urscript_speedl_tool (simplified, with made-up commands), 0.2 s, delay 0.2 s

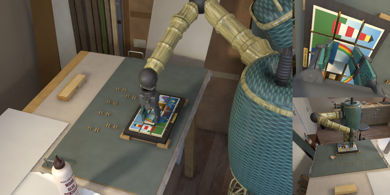R -59 1074 1170, 0 100 1, -93 -1 37, 51. Base. Camera 2073, -5 63 77, 100 8 0

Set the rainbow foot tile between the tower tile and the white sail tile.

speedl(in_tool([0.001, -0.003, 0.018, 0.00, 0.00, 0.00]), a=5)
rq_move(151)
set_base([0.000, 0.000, 0.00])
